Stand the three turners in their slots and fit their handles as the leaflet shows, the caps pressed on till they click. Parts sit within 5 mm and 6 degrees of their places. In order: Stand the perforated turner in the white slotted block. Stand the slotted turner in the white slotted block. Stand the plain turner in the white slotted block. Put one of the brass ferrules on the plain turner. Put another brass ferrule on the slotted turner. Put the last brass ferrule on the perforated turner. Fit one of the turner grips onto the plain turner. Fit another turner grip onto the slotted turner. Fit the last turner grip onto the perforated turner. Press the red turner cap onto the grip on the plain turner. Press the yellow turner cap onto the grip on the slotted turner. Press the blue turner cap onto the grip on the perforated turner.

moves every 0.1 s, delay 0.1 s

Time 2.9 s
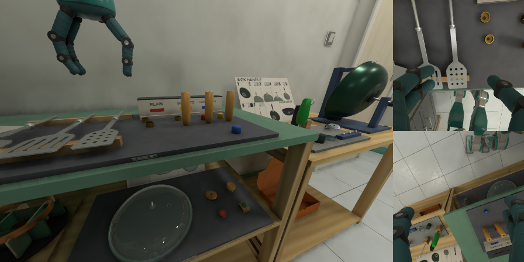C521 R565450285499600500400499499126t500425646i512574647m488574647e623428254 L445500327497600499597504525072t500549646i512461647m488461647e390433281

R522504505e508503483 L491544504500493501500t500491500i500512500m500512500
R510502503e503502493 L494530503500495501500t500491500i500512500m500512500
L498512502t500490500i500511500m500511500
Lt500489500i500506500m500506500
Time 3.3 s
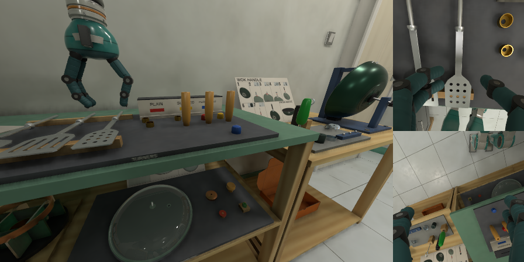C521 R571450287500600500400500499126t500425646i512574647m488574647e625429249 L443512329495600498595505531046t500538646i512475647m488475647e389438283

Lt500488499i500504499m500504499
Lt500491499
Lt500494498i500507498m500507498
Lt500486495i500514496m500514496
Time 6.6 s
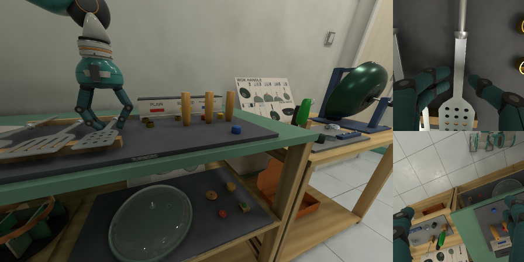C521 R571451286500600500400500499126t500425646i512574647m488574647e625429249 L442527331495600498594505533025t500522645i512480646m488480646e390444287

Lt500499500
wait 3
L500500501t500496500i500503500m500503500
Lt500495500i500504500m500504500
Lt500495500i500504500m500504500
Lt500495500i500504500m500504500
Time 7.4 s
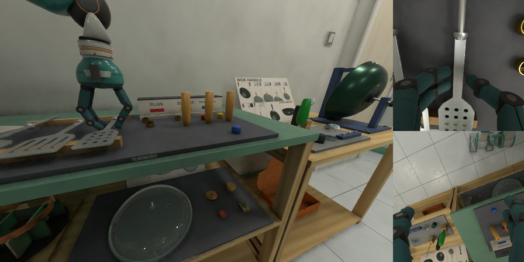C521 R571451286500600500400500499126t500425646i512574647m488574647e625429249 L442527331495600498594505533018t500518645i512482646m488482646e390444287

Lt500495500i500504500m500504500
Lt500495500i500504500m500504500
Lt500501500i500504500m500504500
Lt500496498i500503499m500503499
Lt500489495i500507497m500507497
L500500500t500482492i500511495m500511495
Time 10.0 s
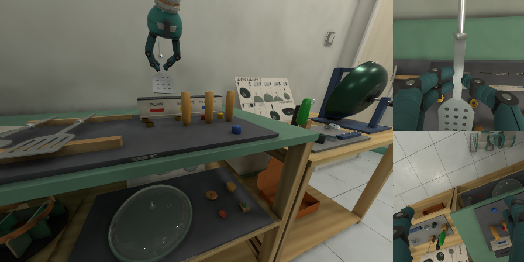C521 R571451287500600500400500499126t500425646i512574647m488574647e625429250 L472488375469575559593512534008t500512645i512487646m488487646e433430299

L537489537517502507500
L539490534518501508500
L541492532518501508500
L543493529517502508500
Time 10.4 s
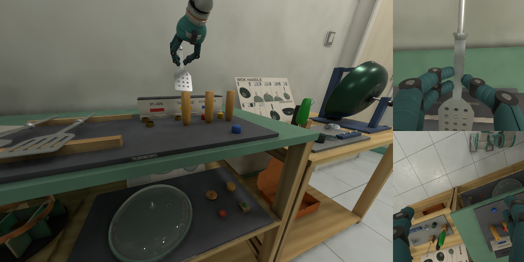C521 R571450287500600500400500499126t500425646i512574647m488574647e625429250 L488482391463554576592514535008t500512645i512487646m488487646e457437301

L542495526516502507500
L534496520514502506500
L524497514510502504500
L513498508506501502500
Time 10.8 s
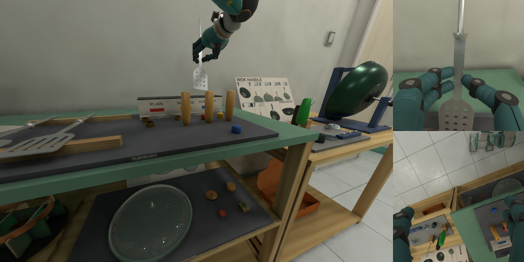C521 R571450287500600500400500499126t500425646i512574647m488574647e625429250 L504479401460533586592516536008t500512645i512487646m488487646e477452297

L505500503
hold
hold
hold
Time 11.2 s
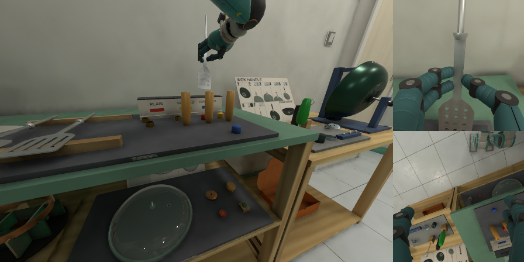C521 R571450287500600500400500499126t500425646i512574647m488574647e625429250 L507479403461530587592516536008t500512645i512487646m488487646e480455296

hold
L500503500501500501500
L500507499
L501510498
L500508498501501500500
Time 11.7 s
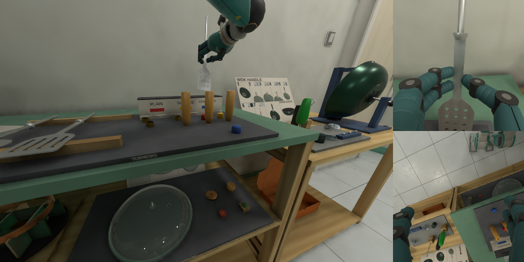C521 R571450287500600500400500499126t500425646i512574647m488574647e625429250 L507481402460529587592516536008t500512645i512487646m488487646e480456296

L501507499
L500505500500500500500
L501506500
L500504500
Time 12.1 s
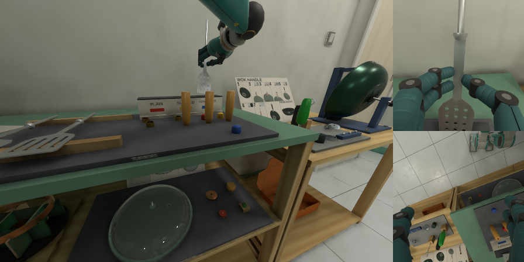C521 R571450287500600500400500499126t500425646i512574647m488574647e625429250 L507484402461528588592516536008t500512645i512487646m488487646e479457297

L500503501
L499503502
L501503501501500501500
L502502498503500501500
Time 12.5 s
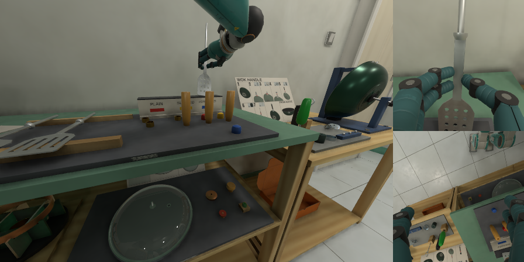C521 R571450287500600500400500499126t500425646i512574647m488574647e625429250 L507486403461528588592516536008t500512645i512487646m488487646e480459297

L505502491508500502500
L506501485513499504500
L506502481515499504500t500484493i500514494m500514494
L505503481515500502500
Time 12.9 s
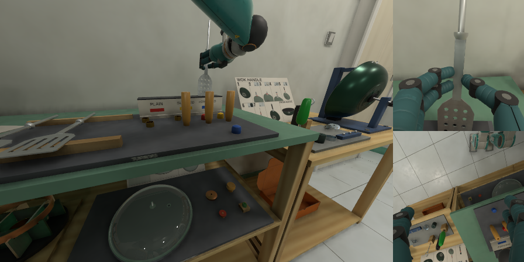C521 R571450287500600500400500499126t500425646i512574647m488574647e625429250 L509486398459514590591515539008t500512645i512487646m488487646e480457297

L501504486512500500500
L497503491509500497500
L494504494506499494500
L492504496503499493500
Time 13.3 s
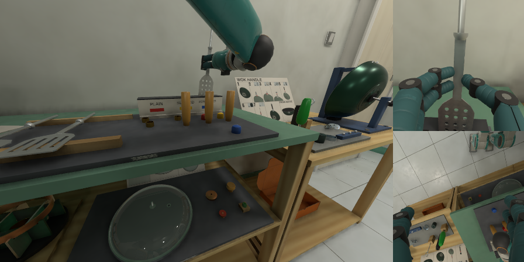C521 R571450287500600500400500499126t500425646i512574647m488574647e625429250 L509487393460500592591506540008t500512645i512487646m488487646e479456297

L494503498501500495500
hold
hold
hold
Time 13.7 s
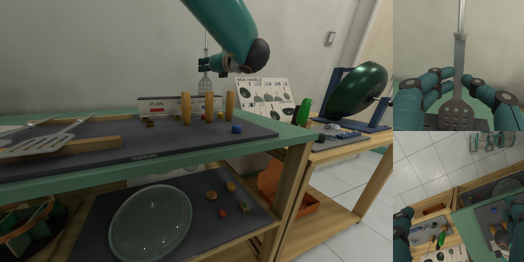C521 R571450287500600500400500499126t500425646i512574647m488574647e625429250 L507488392460500592592500540008t500512645i512487646m488487646e477455298

L500506500
L500513500
L499518500500501500500
L499517500
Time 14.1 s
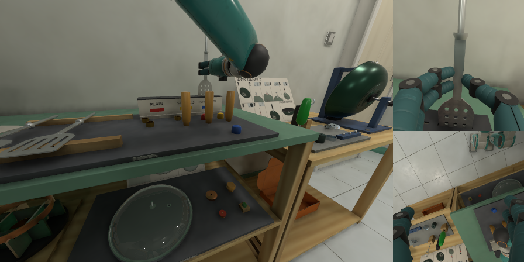C521 R571450287500600500400500499126t500425646i512574647m488574647e625429250 L507493392460500592592500540008t500512645i512487646m488487646e477458298

L499515500
L500512500t500488495i500510496m500510496
L501507500t500496499i500504499m500504499
Lt500501500i500499500m500499500
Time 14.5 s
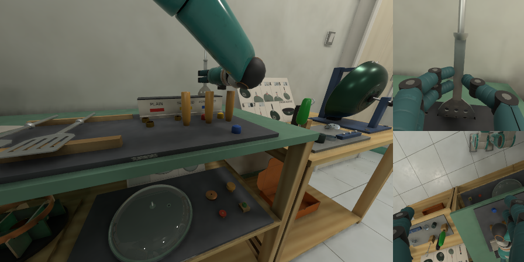C521 R571450287500600500400500499126t500425646i512574647m488574647e625429250 L507498392461500592592500539009t500513645i512487646m488487646e478462298

Lt500502500i500498500m500498500
L499499500t500503500i500497500m500497500
L499499500500501500500t500504500i500496500m500496500
L500500500t500506500i500495500m500495500
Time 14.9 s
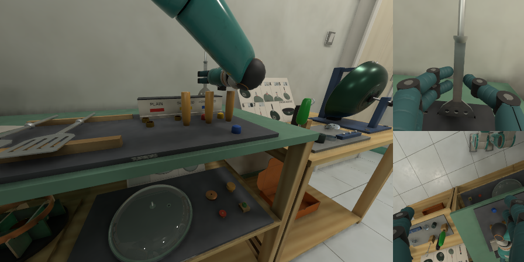C521 R571450287500600500400500499126t500425646i512574647m488574647e625429250 L507498392461500592592500539016t500517646i512483647m488483647e478462298

hold
hold
Lt500502500
Li500499500m500499500
hold
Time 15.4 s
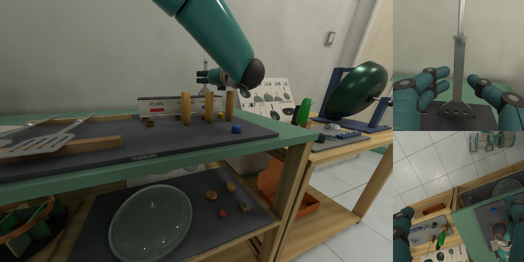C521 R571450287500600500400500499126t500425646i512574647m488574647e625429250 L507498392461500592592500539026t500522646i512479647m488479647e478462298

hold
L503497491
L505495481
L501492474497499499500
L493491472492499498500
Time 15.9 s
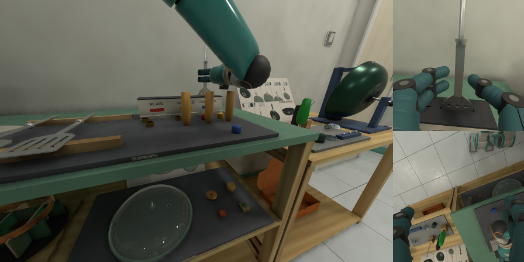C521 R571450287500600500400500499126t500425646i512574647m488574647e625429250 L508496385461502592592501539026t500522646i512479647m488479647e477455298

L482490474488500496500
L473491476484500494500e465457504
L468493477482499494500e459459501
L467494477482499494500e455464499
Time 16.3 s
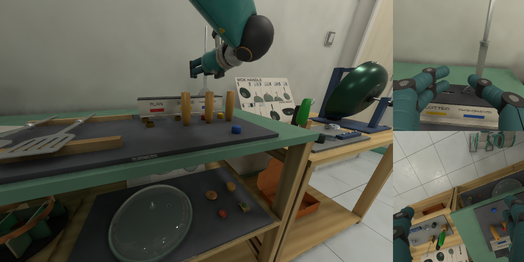C521 R571451287500600500400500499126t500425646i512574647m488574647e625429250 L498493374462525589592502538026t500522646i512479647m488479647e462437299

L465498476481500493500e452472499
L464499475481500493500e449475496
L462504475481500494500e449481494
L461506475482499494500e448486492
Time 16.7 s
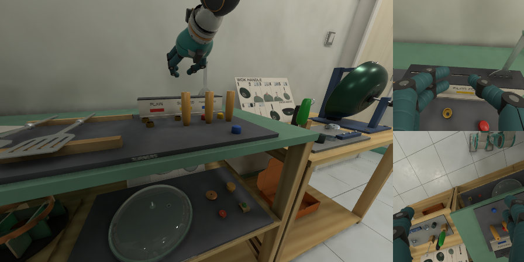C521 R571450287500600500400500499126t500425646i512574647m488574647e625429250 L483494363467551579593503537026t500522646i512479647m488479647e441426298

L459509475481499493500e446492491
L458511474481500493500e446495488
L457514474481500494500e447499486
L457516474481499494500e449503484
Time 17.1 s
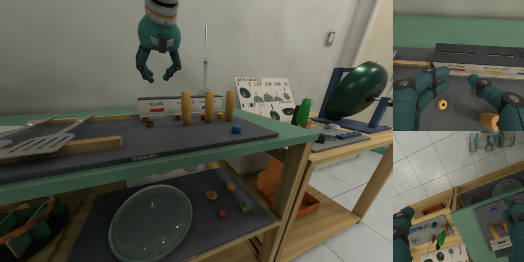C521 R571450287500600500400500499126t500425646i512574647m488574647e625429250 L467498352472571565593504536026t500522646i512479647m488479647e423424294

L458516475481499493500e451506482
L459517475482500493500e453508479
L459518475482500494500
L459518475481500494500
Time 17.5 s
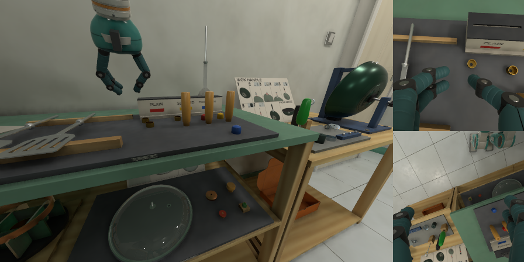C521 R571450287500600500400500499126t500425646i512574647m488574647e625429250 L447507339481590539594505535026t500522646i512479647m488479647e397428284

L460518475481500494500
L461519476482500494500
L463520477482500494500
L465519478483500494500
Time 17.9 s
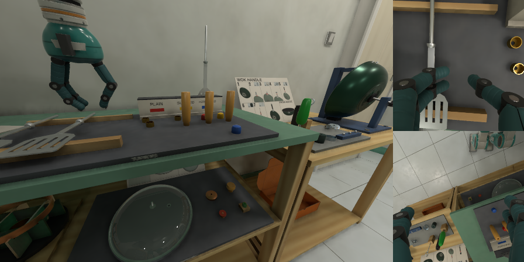C521 R571450287500600500400500499126t500425646i512574647m488574647e625429250 L430516328490599513594505534026t500522646i512479647m488479647e382435274

L472515482487500495500e485509486
L481510488491500497500
L490505494495500499500
L496503498
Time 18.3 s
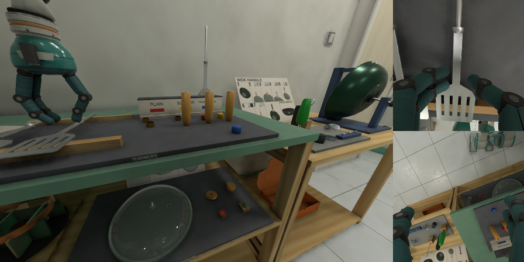C521 R571450287500600500400500499126t500425646i512574647m488574647e625429250 L422520321496600499594505533026t500522646i512479647m488479647e377438269

hold
L500500500
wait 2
L500506500
L500511500499500500500
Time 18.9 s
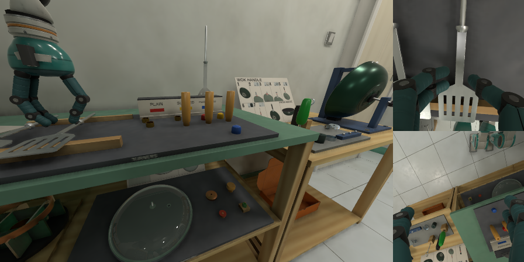C521 R571450287500600500400500499126t500425646i512574647m488574647e625429250 L421521321495600499594505533026t500522646i512479647m488479647e377438269

L500514500
L500513501
L500508501
hold
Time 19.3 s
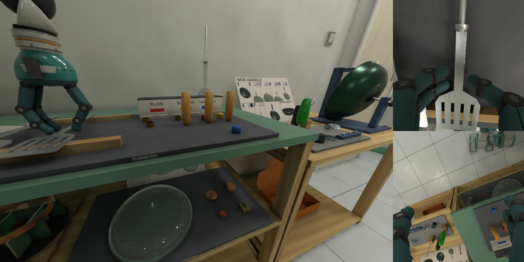C521 R571450287500600500400500499126t500425646i512574647m488574647e625429250 L421526321495600498594505533026t500522646i512479647m488479647e378440272

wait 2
Lt500494500i500505500m500505500
hold
Lt500494500i500505500m500505500
Lt500494500i500505500m500505500
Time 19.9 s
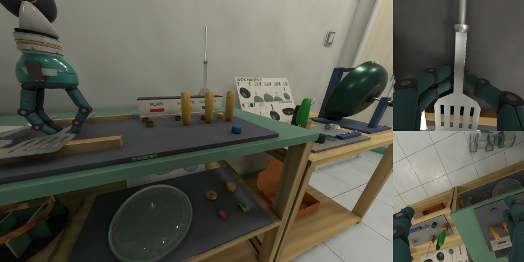C521 R571450287500600500400500499126t500425646i512574647m488574647e625429250 L421527321495600498594505533017t500517646i512483647m488483647e378440272

Lt500494500i500505500m500505500
Lt500499500i500505500m500505500
Lt500496498i500503499m500503499
Lt500489495i500508497m500507497
Lt500482491i500512494m500512494
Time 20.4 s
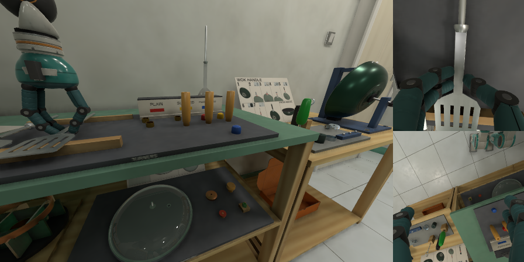C521 R571450287500600500400500499126t500425646i512574647m488574647e625429250 L421527321495600498594505533009t500513645i512487646m488487646e378440272

Lt500481491i500513494m500513494
Lt500481491i500514494m500513494
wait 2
L501490500
L502479501501500500500
L508473507504500502500
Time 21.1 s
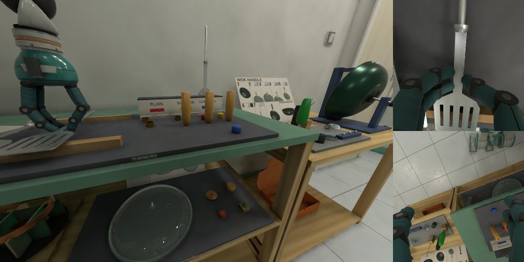C521 R571450287500600500400500499126t500425646i512574647m488574647e625429249 L422524322495600498594505533008t500513645i512487646m488487646e378439271

L517472515508500504500e511485506
L526473524513501506500e519482513
L532475529516501507500
L535476531517501507500
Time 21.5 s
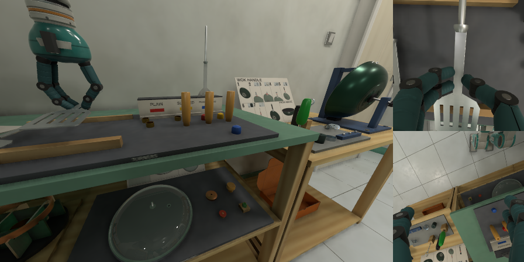C521 R571450287500600500400500499126t500425646i512574647m488574647e625429250 L432511331487598516594507533008t500513645i512487646m488487646e385432276

L535475532517501507500
L534474532517501507500
L533474531517501507500e536484517
L533474531517501507500
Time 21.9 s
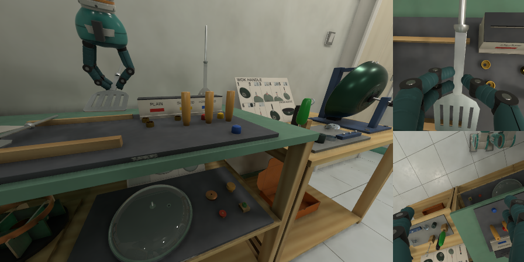C521 R571450287500600500400500499126t500425646i512574647m488574647e625429250 L446500346477589540594509534008t500513645i512487646m488487646e400426284

L532474531517501508500
L532475532517502508500
L533476534517502507500
L533480535518501507500
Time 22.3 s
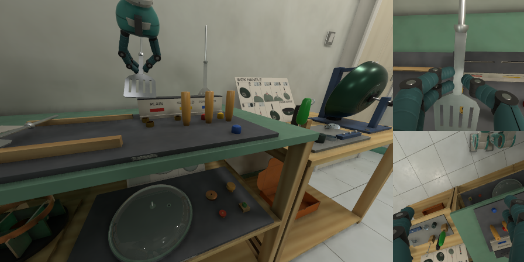C521 R571450287500600500400500499126t500425646i512574647m488574647e625429250 L460489361469573561593511534008t500513645i512487646m488487646e416422291

L532484537518501507500e545501513
L531489539518502508500
L531491541518502508500
L530497542517501507500
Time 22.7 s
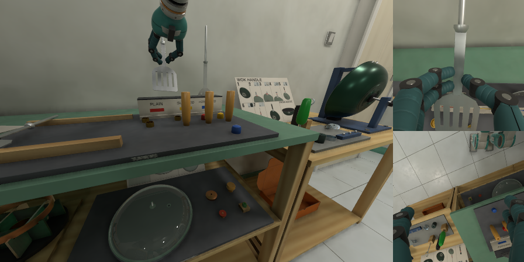C521 R571450287500600500400500499126t500425646i512574647m488574647e625429250 L474483379463551578593512536008t500513645i512487646m488487646e436425297

L527499540516501507500
L521501532513501506500
L514501522509501504500
L506501511505501502500
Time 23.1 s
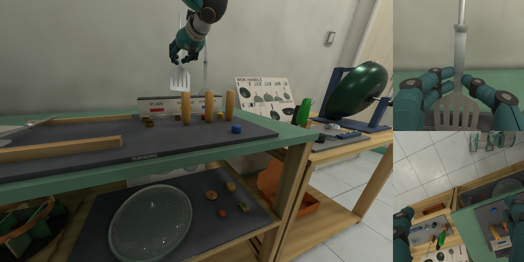C521 R571450287500600500400500499126t500425646i512574647m488574647e625429250 L483482393460532586592513537008t500513645i512487646m488487646e451435301

L501500504
L499500501
L499500501
hold
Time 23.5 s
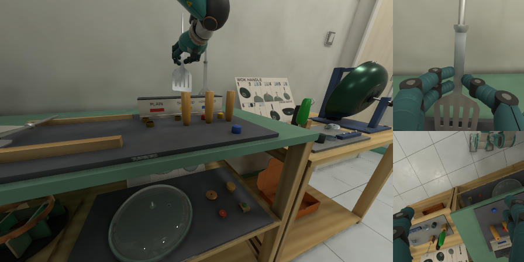C521 R571450287500600500400500499126t500425646i512574647m488574647e625429250 L484482394461530587592513537008t500513645i512487646m488487646e452436301

hold
L501504498501501500500
L502509497t500483492m500514494
L501509497
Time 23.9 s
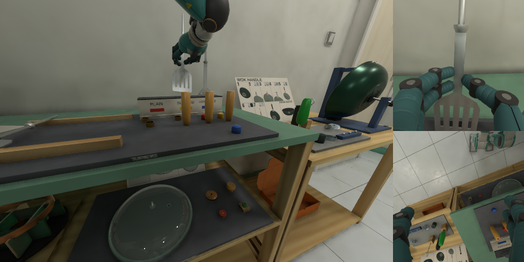C521 R571450287500600500400500499126t500425646i512574647m488574647e625429250 L484483394461529587592513536008t500513645i512487646m488487646e452436301

L501507499
L500505500
L500504501
L500503501
